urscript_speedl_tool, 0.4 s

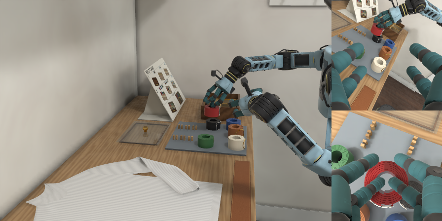R 200 471 1601, -64 76 -12, -19 0 98, 19, tips 19 -18 131, 19 18 131, -19 10 129, -19 -10 129. L 268 350 1200, -7 20 98, 90 -41 15, 59, tips 19 38 131, 19 -38 131, -19 -38 131, -19 38 131. Base. Camera 629, 0 30 95, 100 0 0

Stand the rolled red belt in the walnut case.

speedl(in_tool([-0.058, 0.270, -0.066, -0.10, 0.00, 0.13]), a=5) # right
rq_move(212) # right
set_thumb([0.000, 0.000, 0.000]) # right
set_index([0.000, 0.000, 0.000]) # right
set_middle([0.000, 0.016, -0.005]) # right
set_ring([0.000, -0.015, -0.005]) # right
speedl(in_tool([0.000, 0.001, 0.002, 0.00, 0.00, 0.00]), a=5) # left
rq_move(119) # left
set_thumb([0.000, 0.000, 0.000]) # left
set_index([0.000, 0.000, 0.000]) # left
set_middle([0.000, 0.000, 0.000]) # left
set_ring([0.000, 0.000, 0.000]) # left
set_base([0.000, 0.000, 0.000])
